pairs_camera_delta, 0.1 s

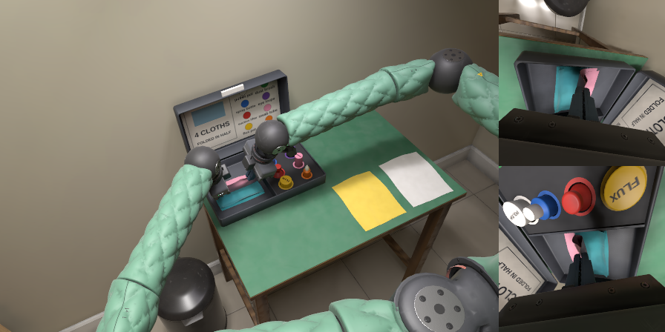R 4 28 1192, -26 49 83, 42 83 -36, 2. L -83 62 1171, 15 32 93, -42 -84 36, 2. Camera 959, -9 -67 -73

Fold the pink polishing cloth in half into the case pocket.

R: position x=+5 y=+12 z=-1 rotation rx=+0.0 ry=+0.0 rz=-0.1 grip=-2 | L: position x=+5 y=+12 z=-1 grip=-2
